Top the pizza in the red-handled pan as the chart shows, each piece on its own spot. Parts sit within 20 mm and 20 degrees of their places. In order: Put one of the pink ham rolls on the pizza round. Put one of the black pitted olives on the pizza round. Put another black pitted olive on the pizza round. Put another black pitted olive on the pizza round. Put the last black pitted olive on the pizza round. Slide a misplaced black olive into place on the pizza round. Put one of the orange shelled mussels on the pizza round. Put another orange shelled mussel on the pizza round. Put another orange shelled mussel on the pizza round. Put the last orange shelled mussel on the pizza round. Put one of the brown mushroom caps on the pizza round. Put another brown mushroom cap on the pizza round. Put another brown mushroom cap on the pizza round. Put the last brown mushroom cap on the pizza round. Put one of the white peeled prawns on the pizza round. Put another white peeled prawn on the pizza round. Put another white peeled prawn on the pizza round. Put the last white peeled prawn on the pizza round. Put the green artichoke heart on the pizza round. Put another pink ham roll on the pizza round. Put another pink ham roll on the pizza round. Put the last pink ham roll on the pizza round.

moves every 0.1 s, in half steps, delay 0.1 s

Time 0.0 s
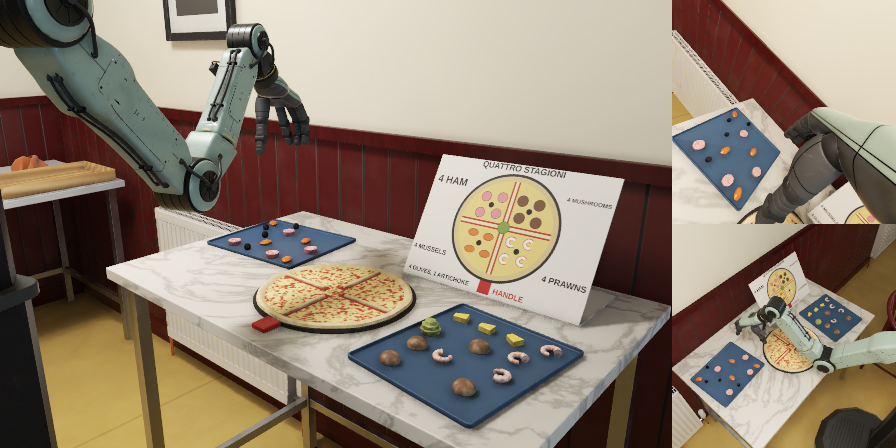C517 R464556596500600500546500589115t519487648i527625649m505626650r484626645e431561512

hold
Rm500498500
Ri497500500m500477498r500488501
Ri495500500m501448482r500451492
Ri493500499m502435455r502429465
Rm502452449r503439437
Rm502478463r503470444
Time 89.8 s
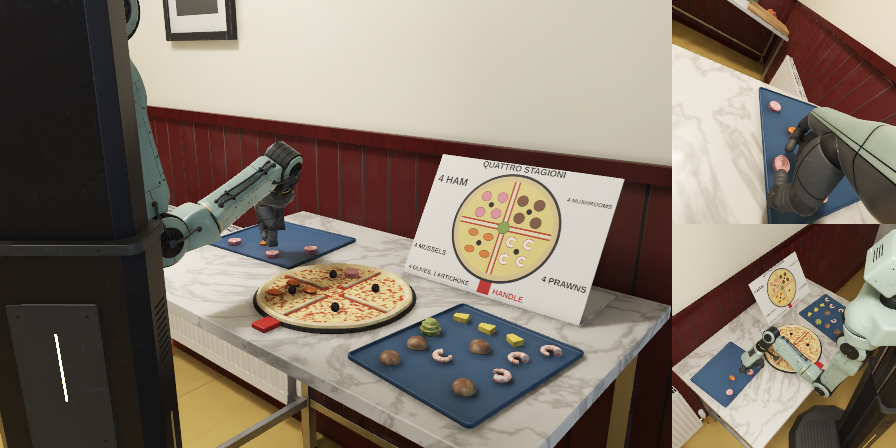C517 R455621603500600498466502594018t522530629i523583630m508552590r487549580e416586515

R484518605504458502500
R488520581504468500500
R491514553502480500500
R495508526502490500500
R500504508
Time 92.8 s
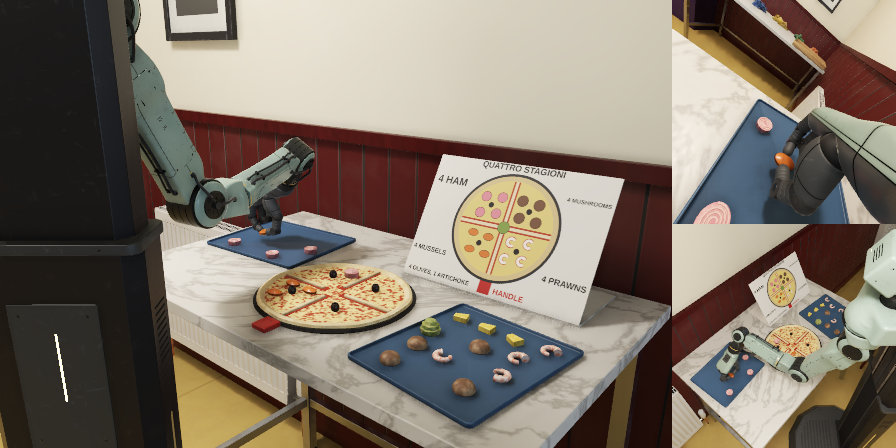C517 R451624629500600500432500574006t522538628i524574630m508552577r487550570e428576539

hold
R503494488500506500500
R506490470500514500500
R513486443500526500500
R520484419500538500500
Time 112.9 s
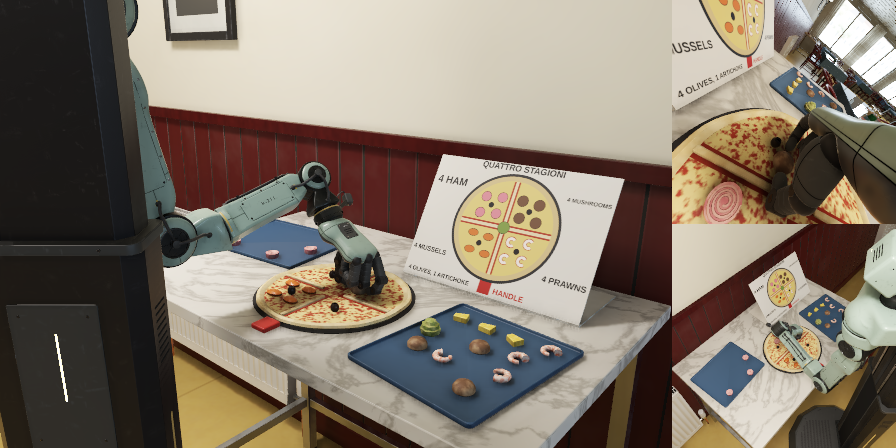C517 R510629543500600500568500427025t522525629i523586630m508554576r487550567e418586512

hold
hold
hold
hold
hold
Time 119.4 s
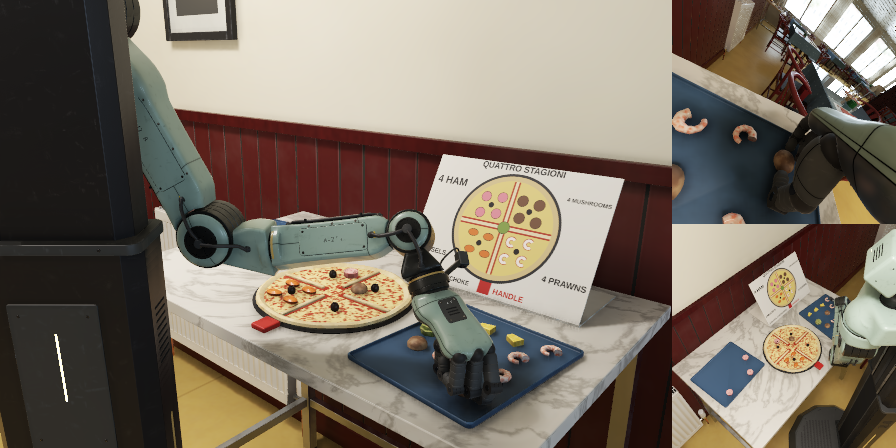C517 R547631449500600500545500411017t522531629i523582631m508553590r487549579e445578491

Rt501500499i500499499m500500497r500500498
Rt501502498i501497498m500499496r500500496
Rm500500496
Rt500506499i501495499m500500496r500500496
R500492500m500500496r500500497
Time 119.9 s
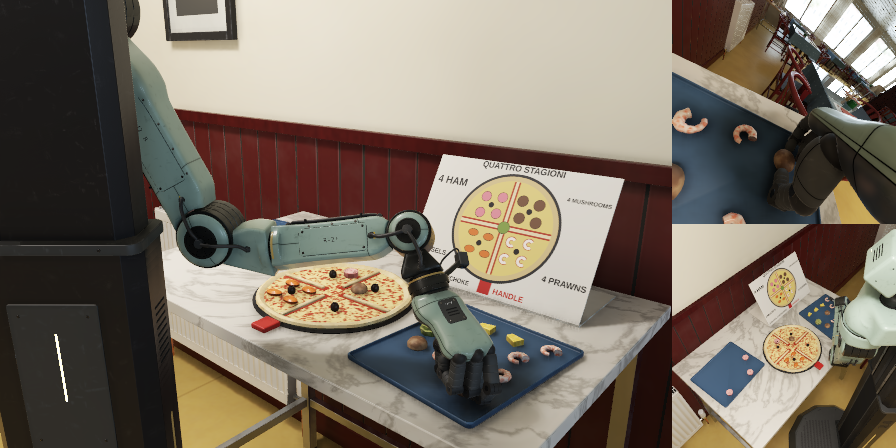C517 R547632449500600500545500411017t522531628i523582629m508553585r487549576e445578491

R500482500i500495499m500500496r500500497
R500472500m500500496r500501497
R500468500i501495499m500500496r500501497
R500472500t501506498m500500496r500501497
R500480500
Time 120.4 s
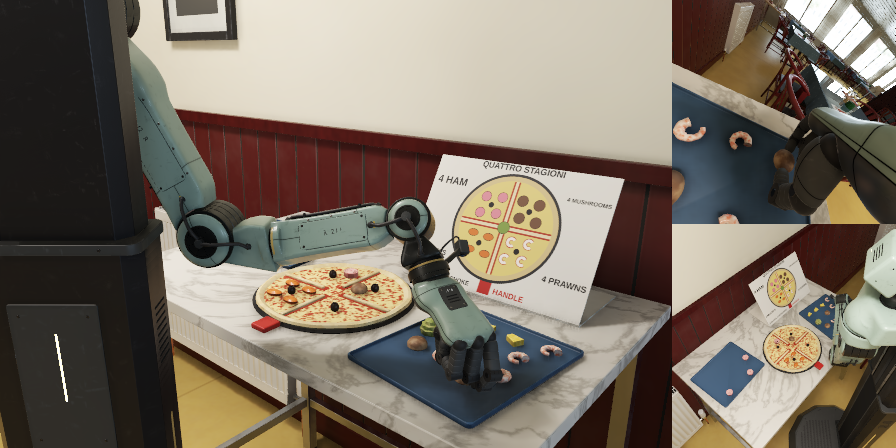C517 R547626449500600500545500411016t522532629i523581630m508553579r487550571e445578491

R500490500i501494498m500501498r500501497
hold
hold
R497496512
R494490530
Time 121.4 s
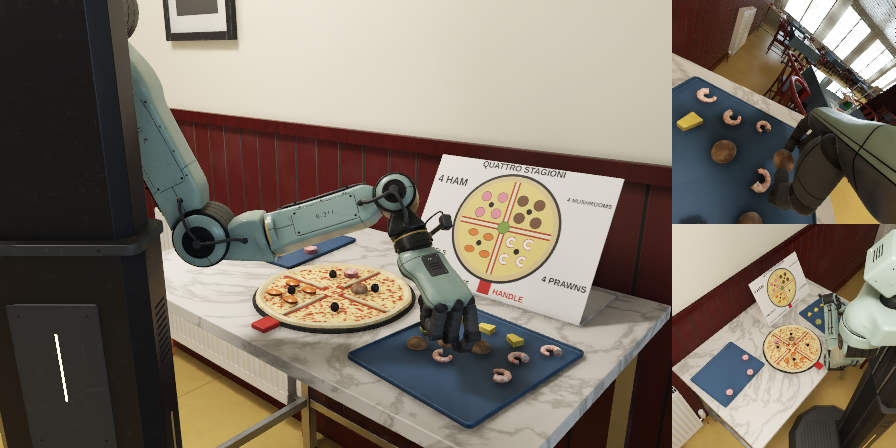C517 R543620471500600500546500411016t523532628i523581630m508554576r487551568e441580497

R476500623500498500500
R474502624
R474500624502498502500
R476500623
R476500623
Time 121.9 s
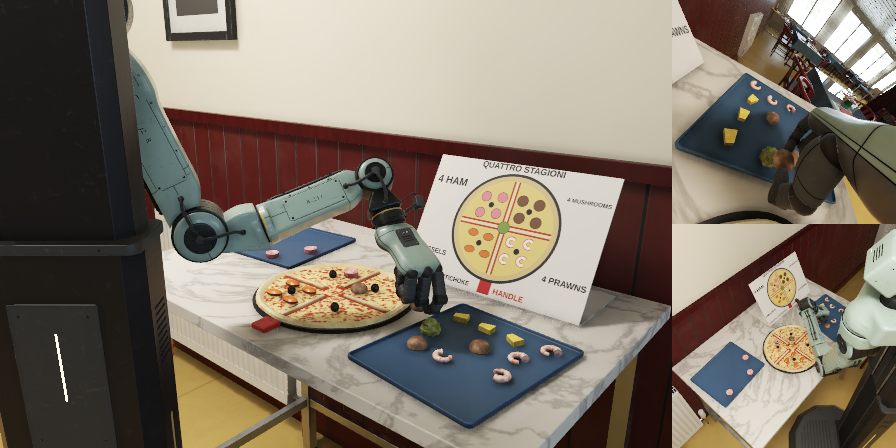C517 R535620508500600499547499412016t523532628i523581630m508554576r487551568e436582510

R476502623502498502500
R476502623
R478506611
R481516595
R488530567502498500500
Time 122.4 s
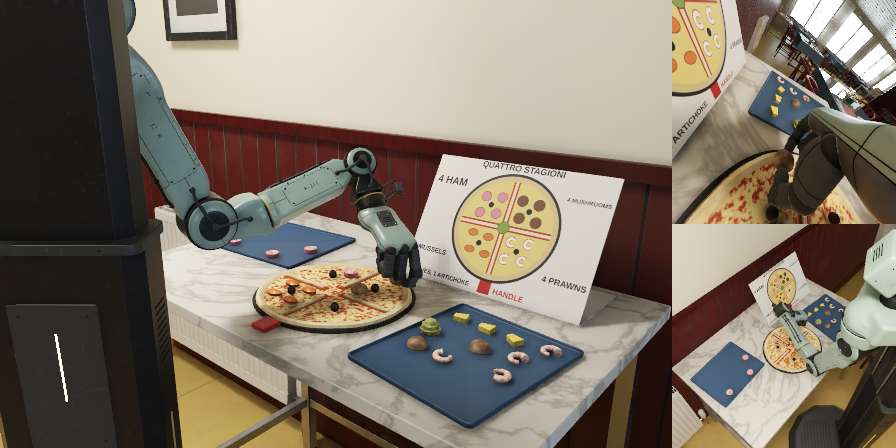C517 R529622539500600499548499412016t523532628i523581630m508554576r487551568e437579520

R492538540
R497532518
R500520506t500504499i500496499r500501500
R500512500t500501500i500498500
Rt500499500i500501500r500499500
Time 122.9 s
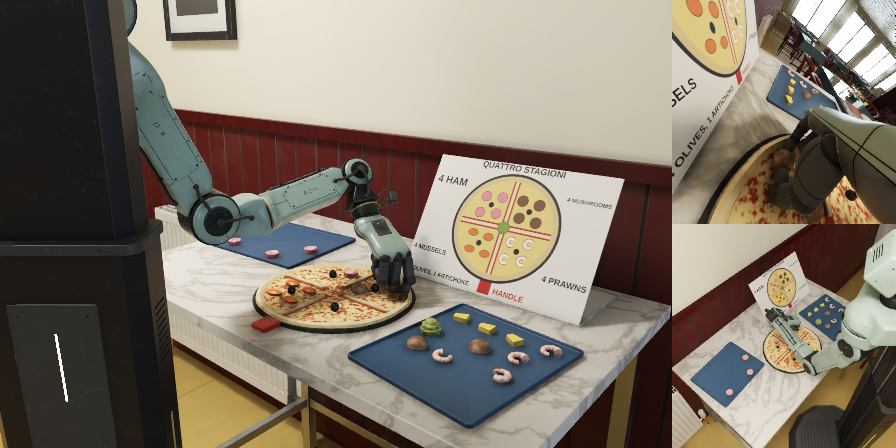C517 R528629544500600500548500412016t522532629i523581630m508554576r487551567e437579522

Rr500499500
Rt500499500
Rt500499500i500501500
Rt500497500i500503500
Rt500495500i499504500
Rm500500501r500500501
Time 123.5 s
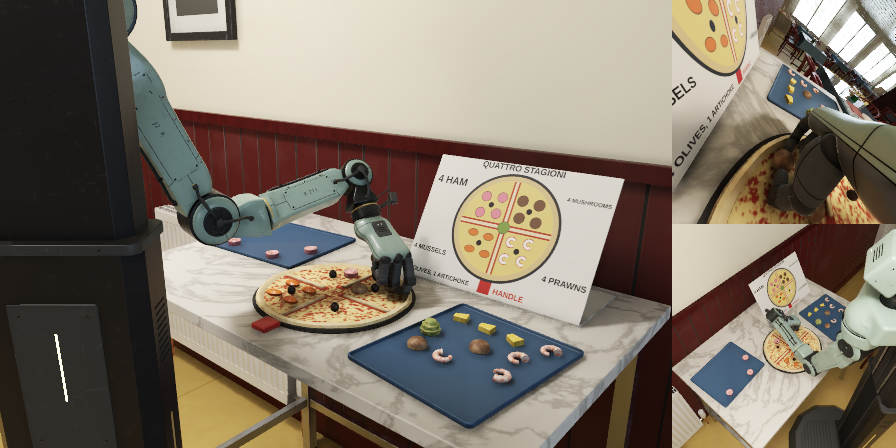C517 R528630544500600500548500413020t522530629i523584631m508554576r487550568e437579522

R500496500t500498500m500499506r500499506
R500486500m500498509
R502474496t500498500i500502500m500499509r500499507
R507462486500494500500m500500507r500499506
R516458467500486500500r500499506
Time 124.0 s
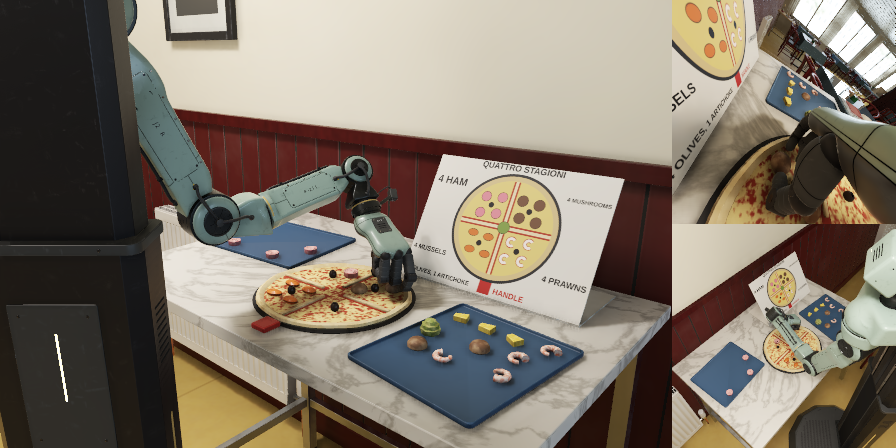C517 R528627544500600500549500413024t522526629i522587631m508552585r487549574e437579522

R529472440500476500500m500500503
R542490418498466500500
R553498399498456500500m500500501
R560500387500452500500
R562500383500452498500
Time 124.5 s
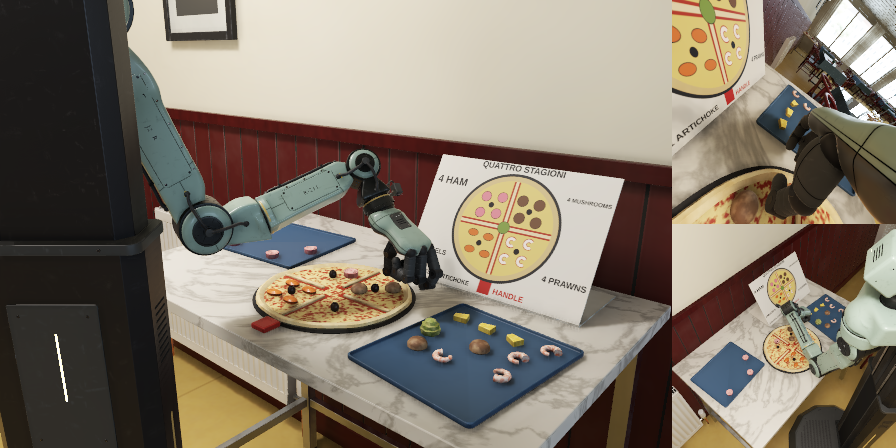C517 R537620526499600500570500429027t522524629i522589631m508552590r487548580e435581513

R560500385500452498500
R556504389500454498500
R554508393500456498500
R551516401500458496500
R545520413500464496500
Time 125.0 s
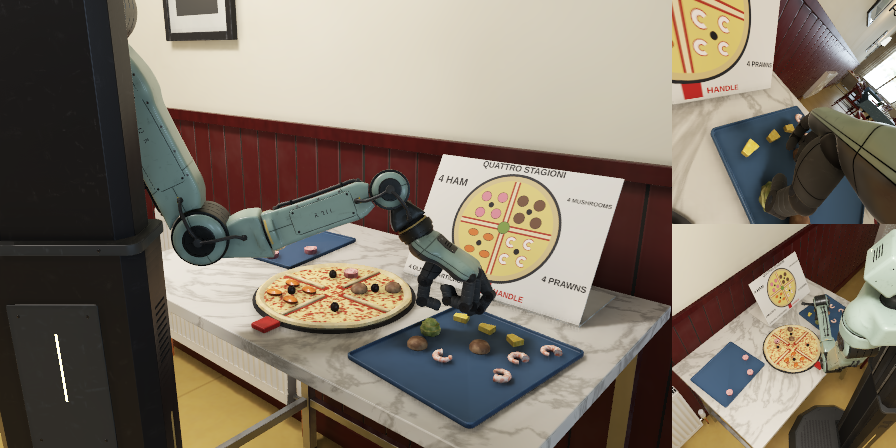C517 R553621495498600500594502466027t522524629i522589631m508552590r487548580e440581500

R533518436500474498500
R520512461500484498500
R509508483
hold
hold
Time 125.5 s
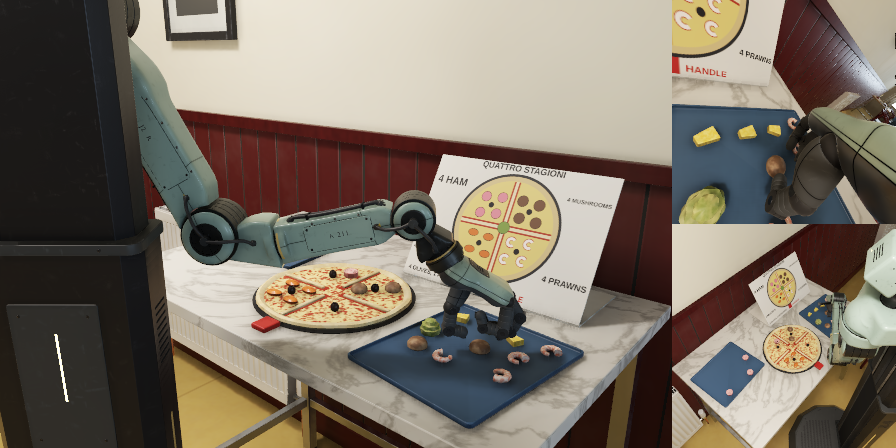C517 R561625480500600500599500488027t522524629i522589631m508552590r487548580e447577493

R500502500500500500500
R500502500
hold
hold
hold
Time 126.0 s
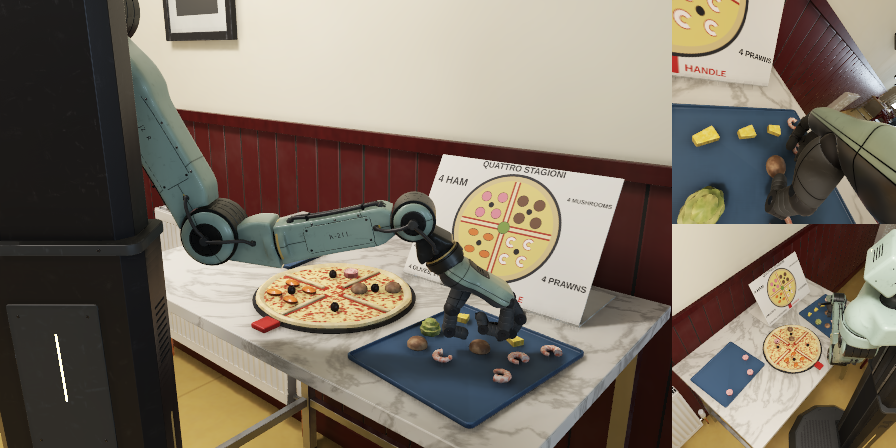C517 R561626480500600500599500487027t522524629i522589631m508552590r487548580e446578493

R500508500
R500516500
R500522500
R500524500t500502500i500498500
R500520500t500506500i500495500
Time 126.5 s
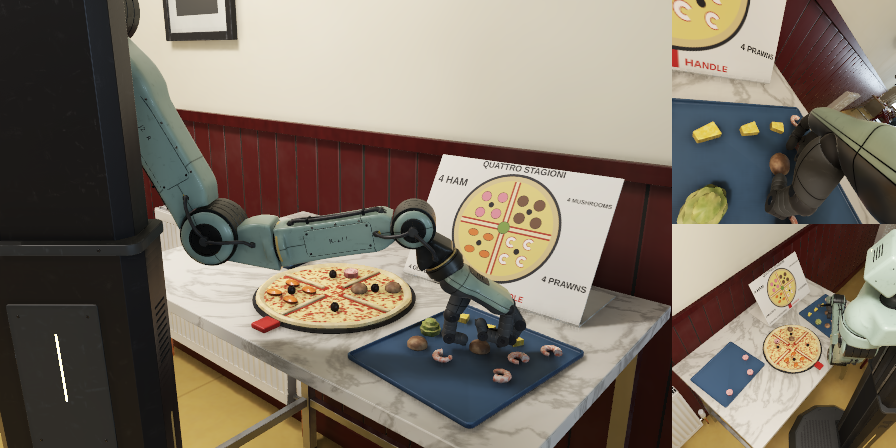C517 R562629480500600500599500487027t522524629i522589631m508552590r487548580e446578493

R500512500t500509500i501491500
Rt500510500
Rt500500499i500499499m500500499r500500499
Rt500501498i500498498m500500497r500500497
Rt501502498i501496498m500499496r500500496
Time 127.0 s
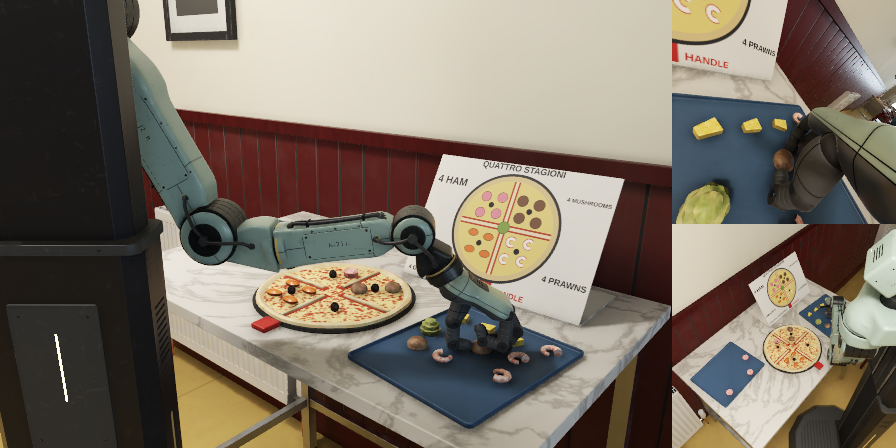C517 R562632480500600500599500487018t522531629i523583630m508552589r487548579e446578493

R500500500m500500496
R500492500t501505499i501495499m500500496r500500497
R500482500t500505499m500500496r500500497
R500472500m500500496r500500497
R500466500i501495499m500500496r500501497
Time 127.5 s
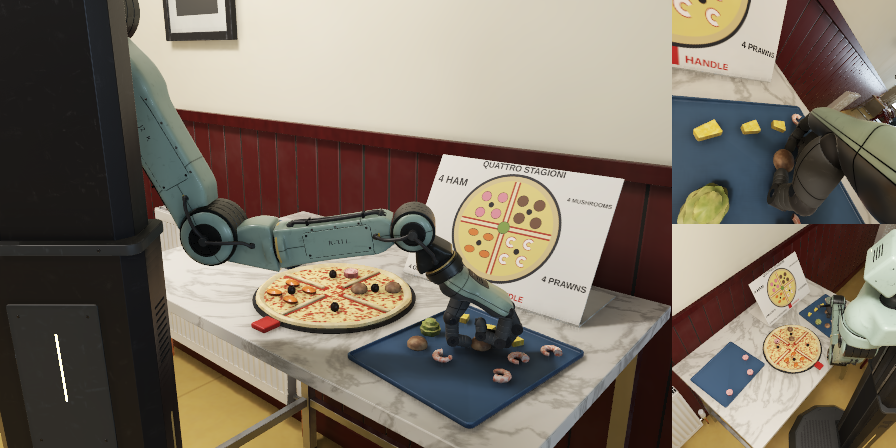C517 R561629480500600500599500487016t523531628i523581630m508552583r487548574e446578493

R500472500t500505499m500500496r500501497
R500480500i500494499m500500496r500501497
hold
R500496500t500506498m500501498r500501498
hold
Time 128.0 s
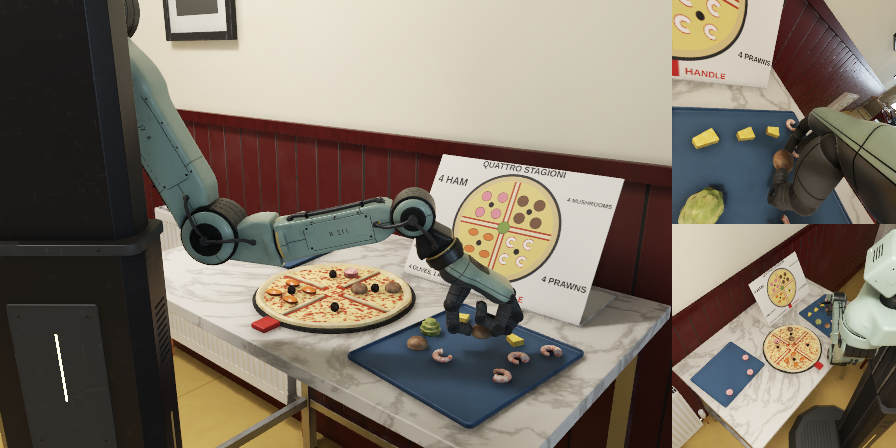C517 R561624480500600500599500487016t523531629i523580630m508552577r487550570e447577493

hold
R493496510m500501499r500502499
R481490525
R464486544
R447486563
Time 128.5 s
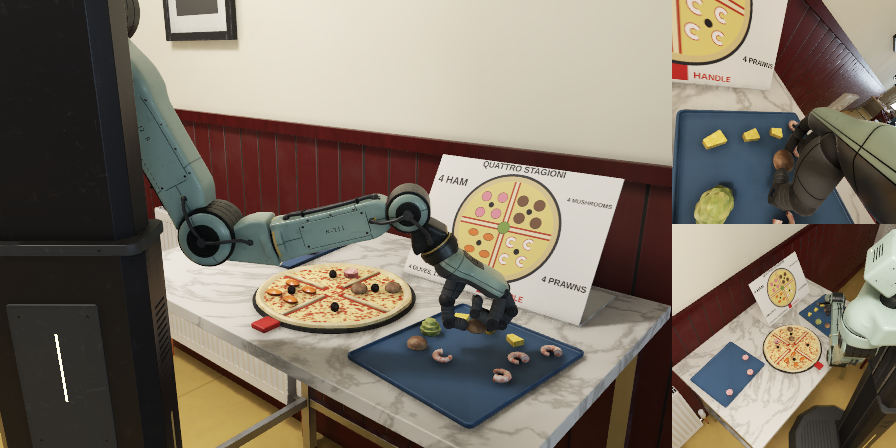C517 R559622484500600500599500487016t522532629i523580630m508554576r487552568e445578494

R434490582500502500500
R429494592
R425498596
R425502594500502502500
R425502594
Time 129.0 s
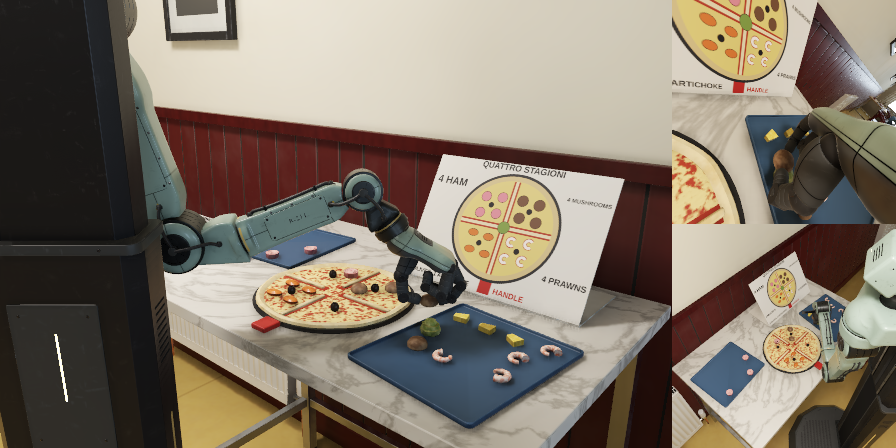C517 R540620507501600499599499486016t522532629i523580630m508554576r487552568e428585501

R425502594502502502500
R432508586
R442518573
R459530552
R476540531
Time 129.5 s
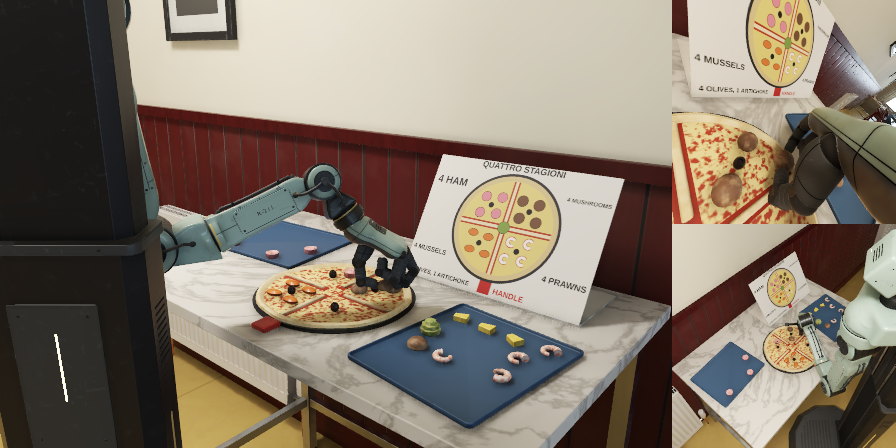C517 R521624531501600499599499484016t522532629i523580630m508554576r487552568e412587503

R491534515
R496522504t501504499i501496499
R500512500t500501500i500499500
R500506500t500499500i500501500
hold
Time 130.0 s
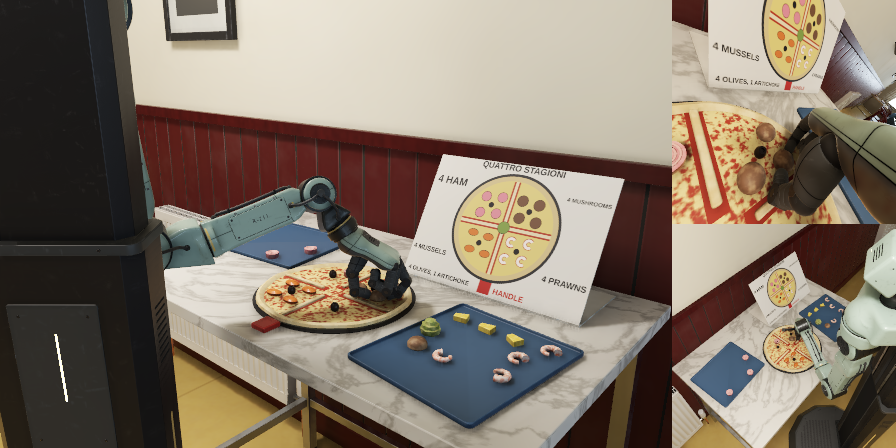C517 R520630532500600500599500485017t523531629i523581631m508554576r487552568e410587503

Rt500499500
Rt500499500i500501500
Rt500496500i500503499
Rt500495499i500505499
Rt500496500m500500501r500500501
R500496500t500499500m500499506r500498505
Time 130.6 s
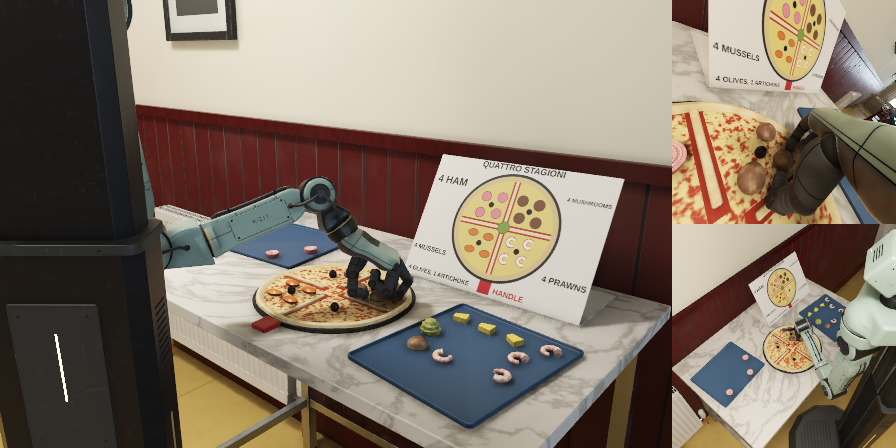C517 R520630533500600500599500485024t522526628i523586630m508554576r487552568e410587503

R500484500i499500500m500498509r500497508
R500472498t499498500i499502500m500498509r500497508
R502460496m500500507r500499506
R505460486t500498500m500501505r500499504
R512474461
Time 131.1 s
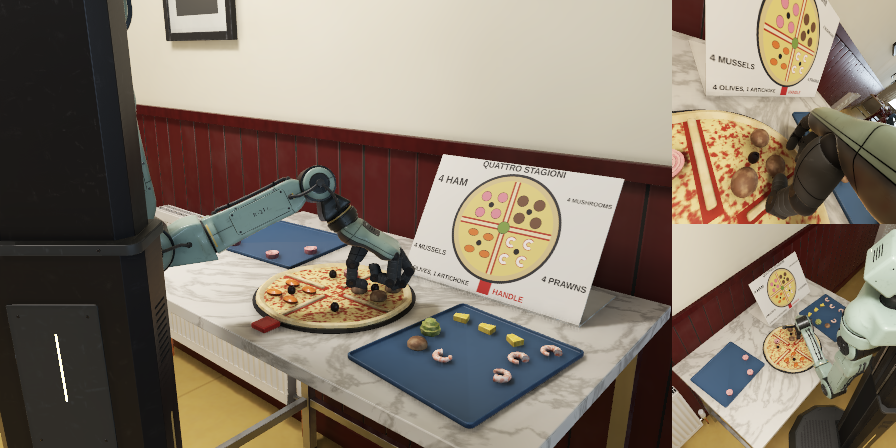C517 R520623532500600500599500485027t522524629i522589630m508552587r487549577e411587503

R519490435m500500502
R527496406r500500501
R534500388
R536502380
R536504382
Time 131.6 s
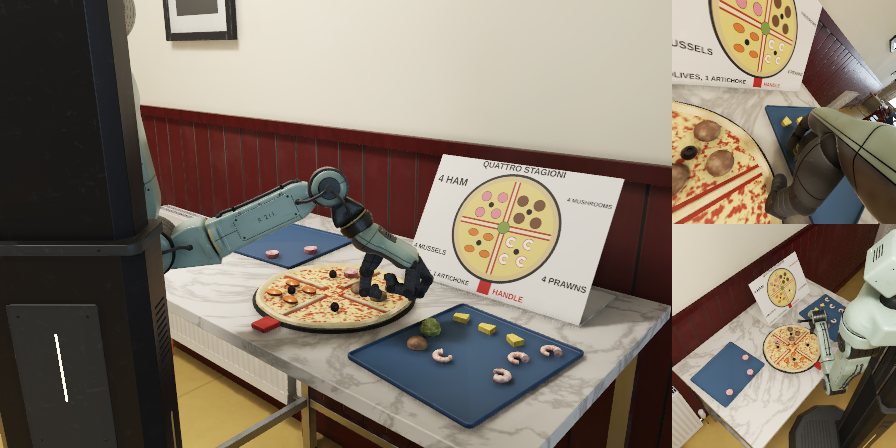C517 R527621509500600501599500485028t522524629i522589630m508552589r487548580e414587501

R532508392
R525506413
R517506441
R510504467
R503502488
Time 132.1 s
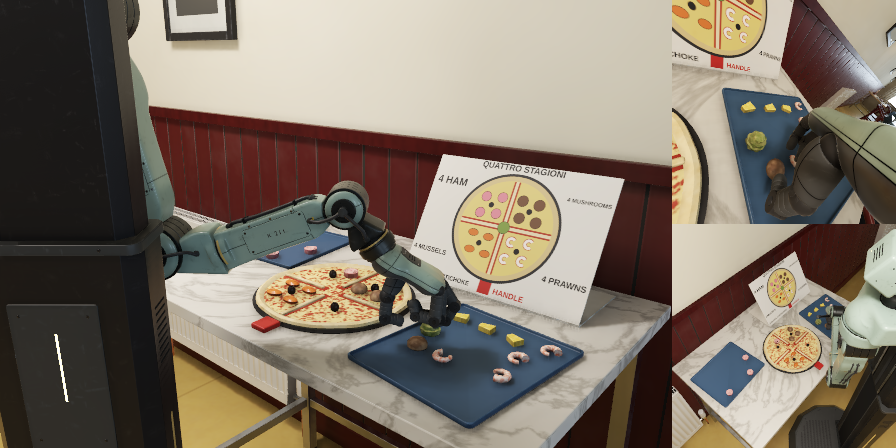C517 R534622485500600501599500485028t522524629i522589630m508552589r487548580e421586497

R500502498
hold
hold
hold
R500512502
R498526502
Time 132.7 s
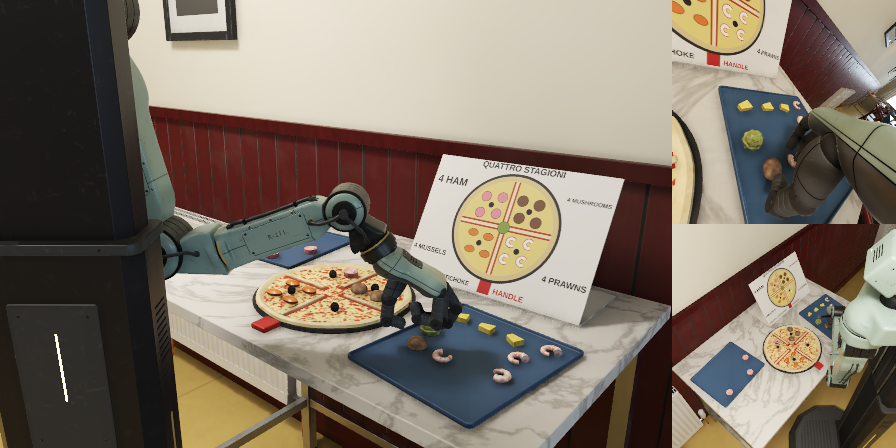C517 R535623484500600500599500485028t522524629i522589630m508552589r487548580e421586497

R498534502
R500536500t500502500i500499500
R500528500t500505500i501495501
R500518500t500509500i501492501
R500508500t500511500i501490500
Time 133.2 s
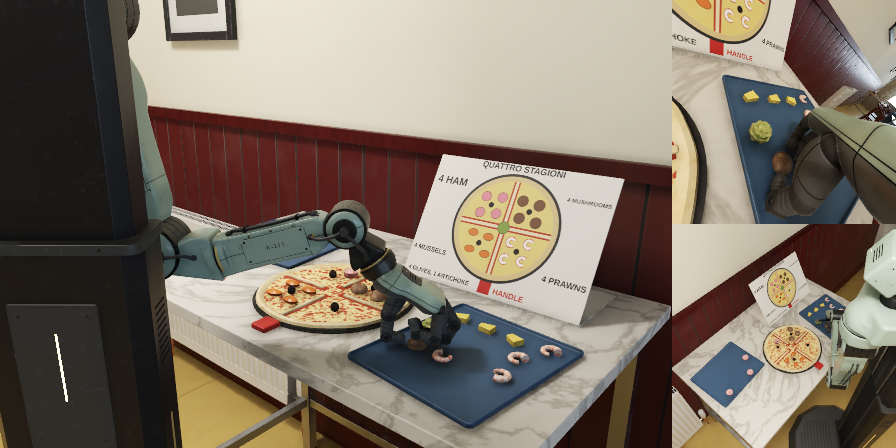C517 R534631485500600500599500485026t522525629i522588630m508552589r487548580e420586497

Rt500500499i500499499
Rt500500499i500499499m500500498r500500498
Rt501502498i501497498m500500496r500500496
R500500500
R500492500t501505499i501495499m500500496r500500496
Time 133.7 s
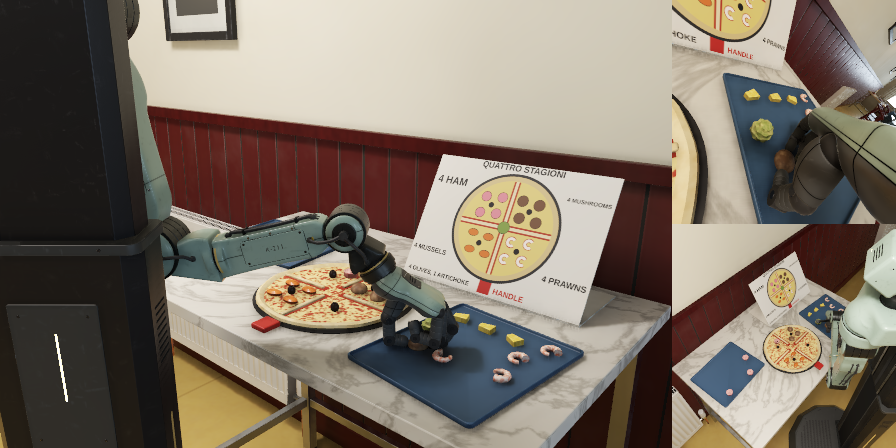C517 R534632485500600500599500485018t522530628i523582630m508552587r487548578e420586497

R500482500t500505499i500495499m500500496r500500497
R500472500m500500496r500500497
R500466500t500505499i501495499m500500496r500501497
R500472500m500500496r500501497
R502480500r500501497
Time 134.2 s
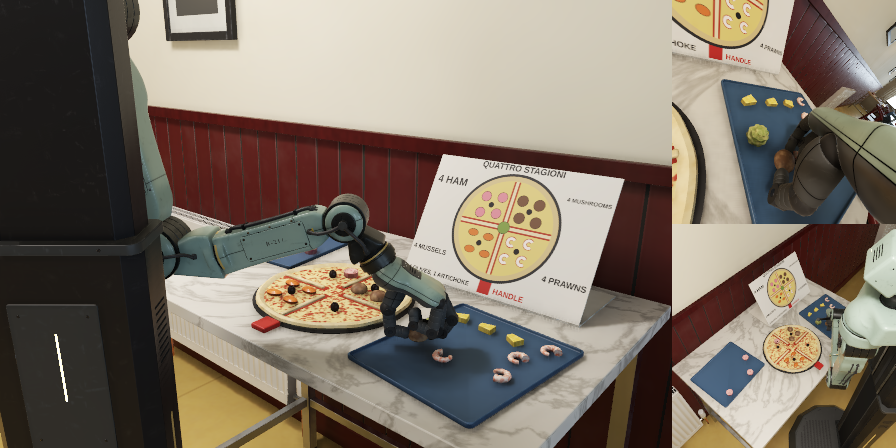C517 R534626485500600500599500485016t522532628i523581630m508552581r487549573e420586497

R500490500t500506498i500494498m500500497r500501497
hold
Rm500501498r500501498
hold
R500500502m500502499r500502499
R497496512
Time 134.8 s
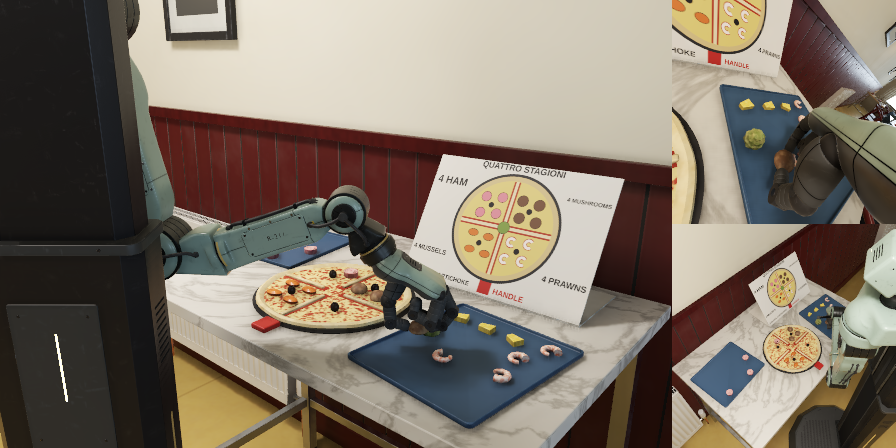C517 R534624485500600500599500485016t522532628i523581630m508553576r487551568e421586497

R494490530500498500500
R487486559500492500500
R482484585500488500500
R478488607500486500500
R474496622500484500500
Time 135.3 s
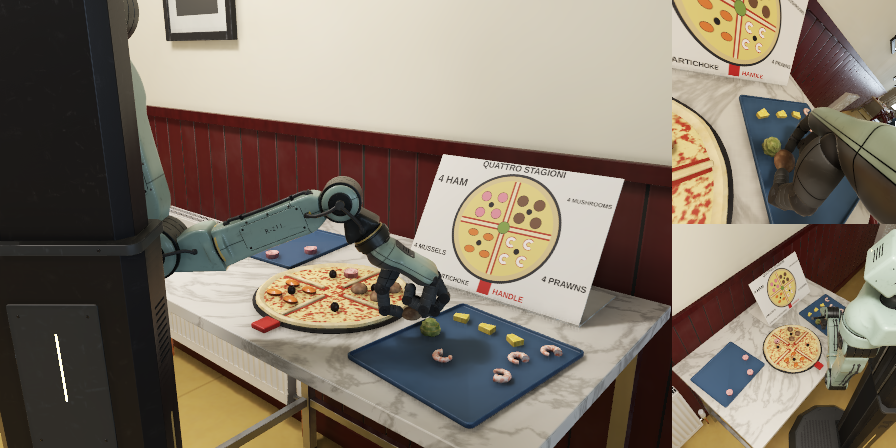C517 R531620500500600500600500491016t522532628i523581630m508554576r487552568e417587500

R473500626500484500500
R473498626502484502500
R473500626502482502500
R474502624502482500500
R478508611502486500500
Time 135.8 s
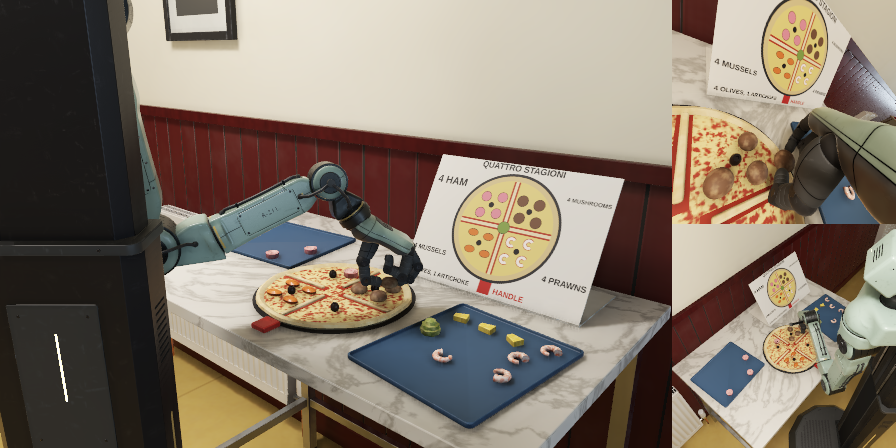C517 R524620531500600499600500505016t522532628i523581630m508554576r487552568e415587503

R479516595502488502500
R486530567502490502500
R492538540502494500500
R497532518
R500522504t501504499i501496499
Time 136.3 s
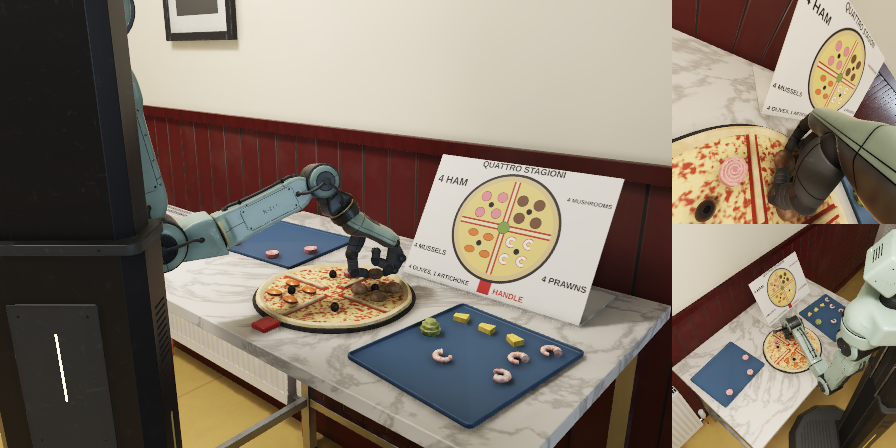C517 R520626553500600499599500515016t522532628i523581630m508554576r487552568e416587506

R500512498t500501500i500499500
R500504500t500499500i500501500
R500502500
Rt500499500
Rt500499500i500501500
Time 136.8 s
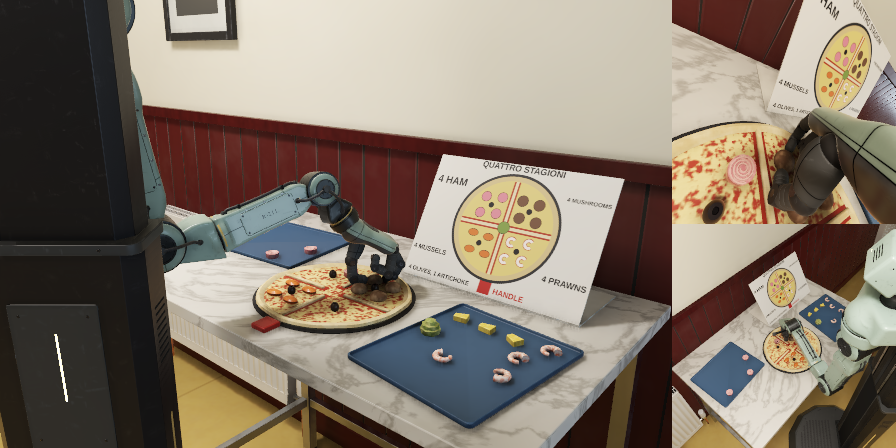C517 R520629554500600500599500515018t522531629i523582630m508554576r487552568e415587506

Rt500496500i500503499
Rt500495500i500504499
Rm500500501r500500501
R500496500t500499500i500501501m500499506r500498505
R500484500m500500507r500499506
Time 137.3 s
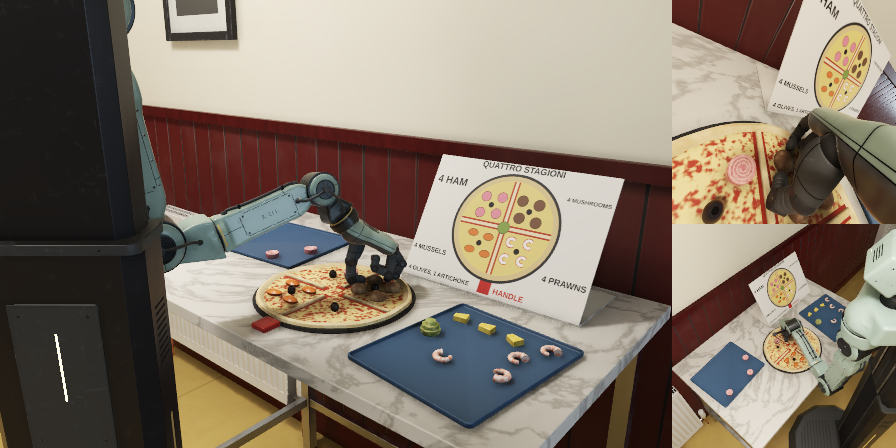C517 R520630554500600500599500515025t522526629i523586629m508554576r487552568e415587506

R502470500t500498500i499502501m500500507r500499506
R504460496m500500507r500499506
R509460487m500499506r500498505
R527474473500504500500i500501500m500499505r500498504
R546490452500506500500r500499503
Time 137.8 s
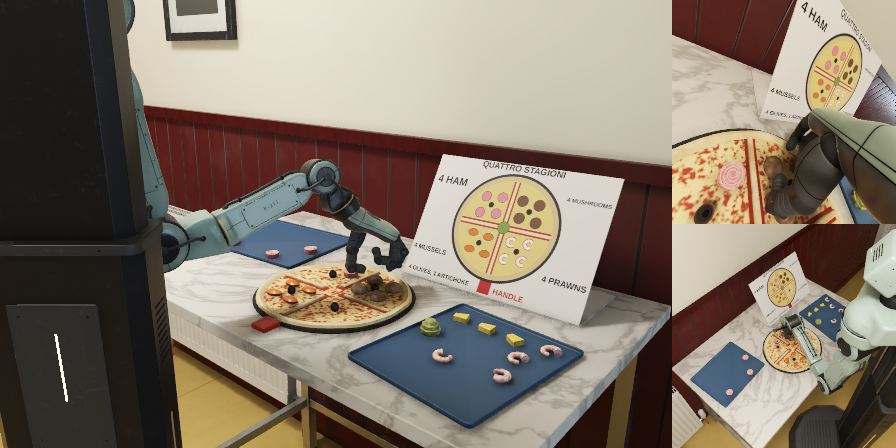C517 R521622553500600500599500515028t522524629i522588630m508553587r487550577e417587507

R564498430500508502500
R578500416500512500500
R583498407500512500500
R585498405500512500500
R585500405500512498500
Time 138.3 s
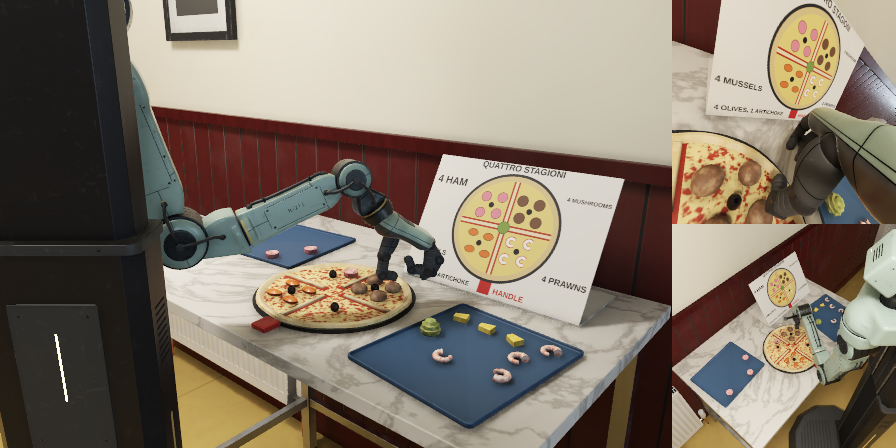C517 R541620531499600500600501505028t522524629i522589630m508553590r487549580e432583506

R585500405498512498500
R585500405498514498500
R585498407498514498500
R585498407498512498500
R585500407500512498500
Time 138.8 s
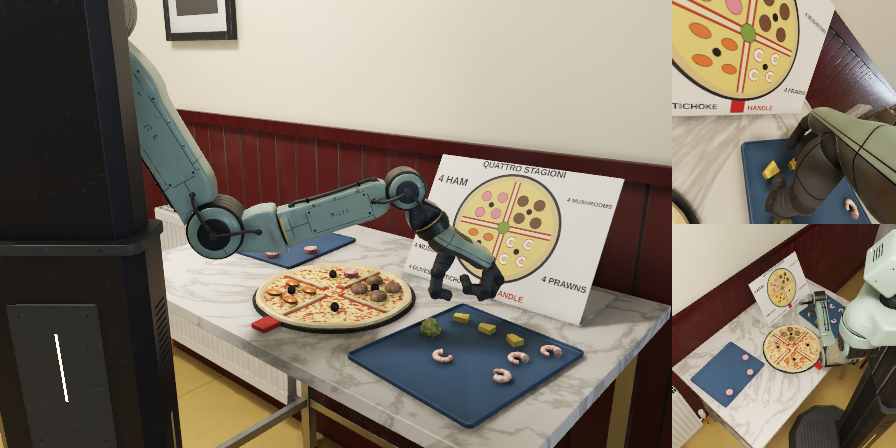C517 R565620505499600500600501494028t522524629i522589630m508553590r487549580e452575500

R581504410500512498500
R576508416498512496500
R566514428498510496500
R557518439498508498500
R544516454498506498500
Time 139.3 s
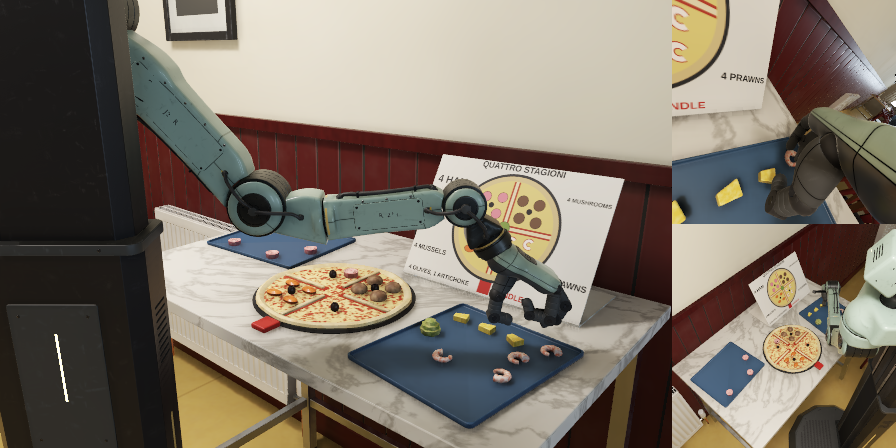C517 R584622483499600501599501484028t522524629i522589630m508553590r487549580e468564493

R528512468500506496500
R515508485
hold
R500502502498500500500
hold
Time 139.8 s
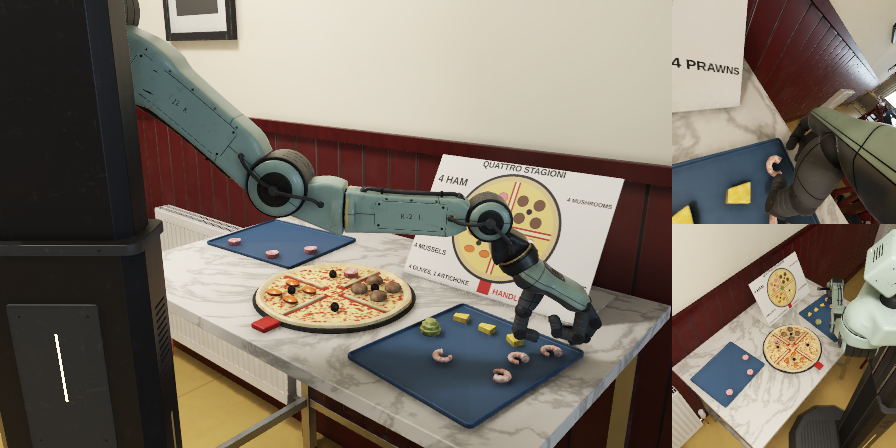C517 R591625476500600501598500481028t522524629i522589630m508553590r487549580e476556489

hold
hold
R498508502
R498516502
R498522502
